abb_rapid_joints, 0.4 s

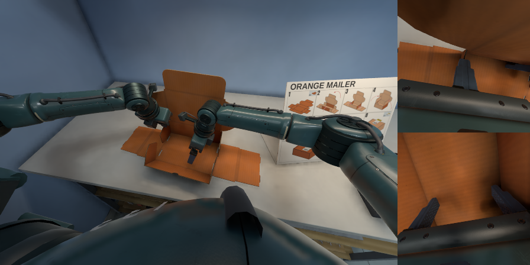R joints 75 3 -95 77 80 -67 -11, 445 105 23, 1 24 -97, 100 -8 -1, 103. L joints 77 60 -89 115 58 -66 56, 495 243 90, 44 -5 -89, -10 -100 1, 0. Torso joints 430. Base. Camera 106 17 507, 66 14 -74, 21 -98 0
T_ROB_R: MoveAbsJ [75.4,3.3,-95.1,77.2,79.9,-67.4,-10.7], vmax, fine, tool0;
T_ROB_R: g_MoveTo 103.0;
T_ROB_L: MoveAbsJ [76.9,59.9,-89.5,114.8,57.9,-66.3,55.8], vmax, fine, tool0;
T_ROB_L: g_MoveTo 0.0;
Set_torso [430.3];
Set_base [0.0,0.0,0.0];

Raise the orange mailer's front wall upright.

T_ROB_R: MoveAbsJ [84.2,5.7,-93.6,86.8,85.1,-78.6,-4.1], vmax, fine, tool0;
T_ROB_R: g_MoveTo 79.5;
T_ROB_L: MoveAbsJ [76.4,59.4,-89.9,113.9,57.4,-66.1,55.8], vmax, fine, tool0;
T_ROB_L: g_MoveTo 0.2;
Set_base [-0.1,-0.2,0.0];
